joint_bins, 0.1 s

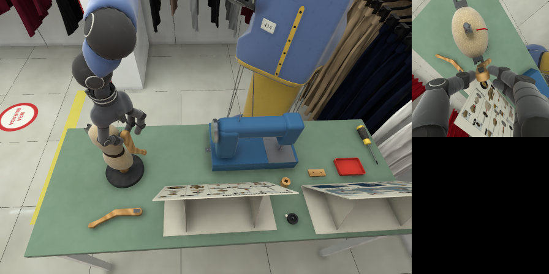R joints 127 18 -133 81 -72 39 -30, 883 -183 314, -4 -6 -100, -99 10 4, 29, tips 0 -20 175, 15 24 178, -15 38 175. Torso joints 629. Base. Camera 1094 239 904, -49 -30 -82, -55 83 3

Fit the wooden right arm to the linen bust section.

128 128 128 128 128 128 128 22 128 128 128 128 128 128 128 128 128 128 128 128 128
